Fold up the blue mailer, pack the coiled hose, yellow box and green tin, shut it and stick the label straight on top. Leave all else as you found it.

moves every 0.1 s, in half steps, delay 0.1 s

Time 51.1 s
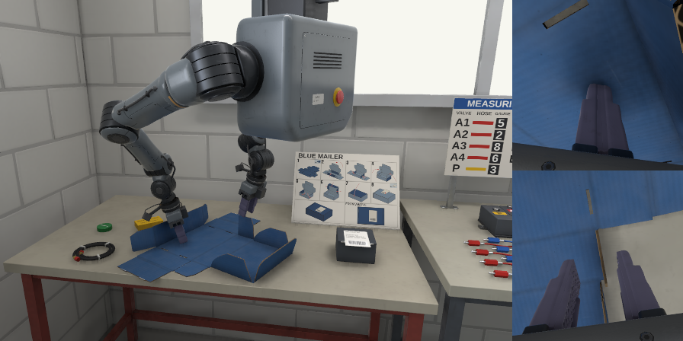C516 R491630572475595518558500582038e527529626 L436652560525596507472500596000e412537497

R494552498513500519500 L501518492
R498546498513500519496 L503520490
R500528500511500517500 L503522486
R502514500507500508496
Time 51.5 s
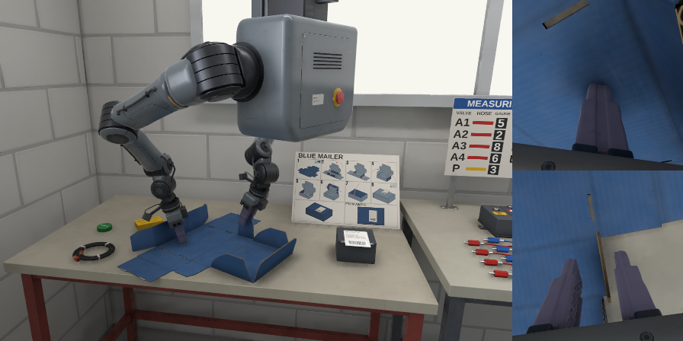C516 R490639572464590526558500582034e526534623 L436652560525596508472499596000e412537497

R502504498502500502500
R502500498500500500496
hold
R502500496500500500496
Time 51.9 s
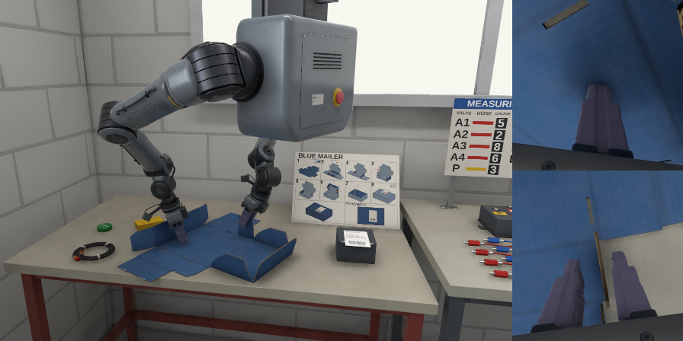C516 R490639572462588528558499582030e525535623 L436652560525596509472499596000e411537496

hold
R502502498498500500496
hold
R502500498500500500500
R502500496500500500496
